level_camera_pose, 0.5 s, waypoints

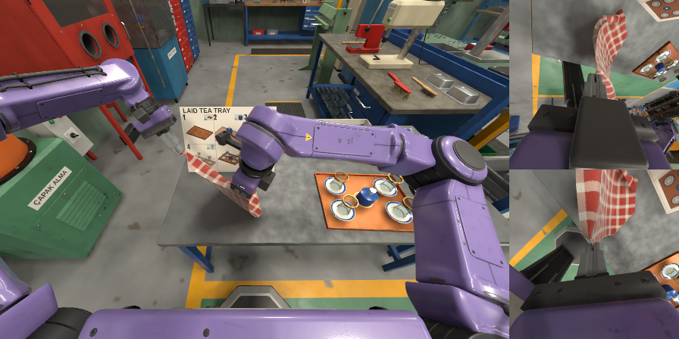R -24 375 240, -19 97 12, 46 -2 89, 2. L -241 367 391, 39 90 -20, 90 -31 32, 2. Base. Head 0 50. Camera 1452, 0 77 64, 100 0 0
R494594310481597512546498589002 L440592348539590480590469532002 B500500500 E500500

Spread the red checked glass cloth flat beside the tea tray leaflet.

R504581312472596511532499595000 L443579339553582481568472567000
